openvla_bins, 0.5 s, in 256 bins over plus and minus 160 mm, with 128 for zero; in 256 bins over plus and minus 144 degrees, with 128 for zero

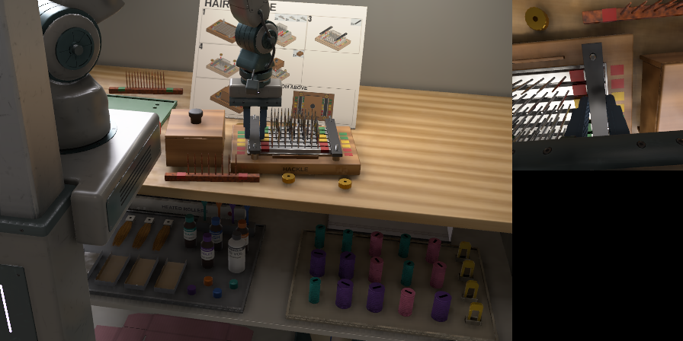R -3 -84 1474, -2 87 49, -100 -1 -2, 21. Base. Camera 716, 2 -87 -49

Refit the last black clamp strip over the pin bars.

128 131 129 128 128 128 72 128 128 128
